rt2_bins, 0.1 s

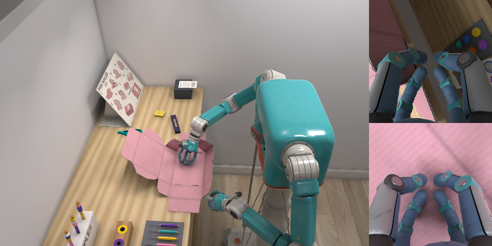R 467 -112 869, 37 37 -85, 7 -92 -37, 16, tips 0 -15 124, 15 0 124, 0 14 123, -15 0 123. L 337 105 848, 53 -67 -52, -78 -13 -61, 16, tips 0 15 123, 15 0 123, 0 -15 123, -15 0 123. Base. Camera 366 1164 2196, 5 -77 -64, -100 -3 -5

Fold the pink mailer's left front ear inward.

0 128 128 125 128 128 128 221 128 128 128 128 128 128 128 128 128 128 128 128 128 128 128 128 128 128 221 128 128 128 128 128 128 128 128 128 128 128 128 128 128 128
